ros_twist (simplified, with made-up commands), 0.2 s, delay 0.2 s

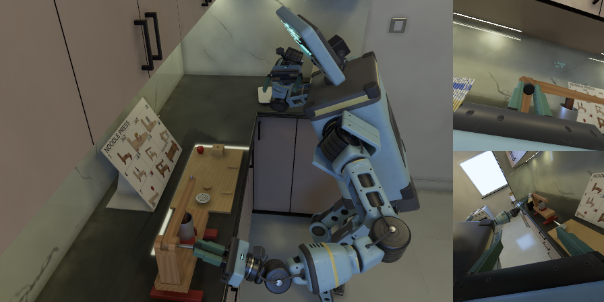R 304 -1 353, 9 96 -27, 98 -14 -16, 110. L 380 715 220, 93 11 35, 12 -99 0, 20. Base. Camera 109 1307 931, 26 -80 -55, -96 -28 -3

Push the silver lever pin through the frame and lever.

right_twist: {linear: {x: 0.000, y: 0.000, z: 0.000}, angular: {x: 0.00, y: 0.00, z: 0.00}}
right_gripper: {position: 0.110}
left_twist: {linear: {x: 0.055, y: 0.009, z: 0.004}, angular: {x: 0.00, y: 0.00, z: 0.00}}
left_gripper: {position: 0.000}
cmd_vel: {linear: {x: 0.000, y: 0.000}, angular: {z: 0.00}}
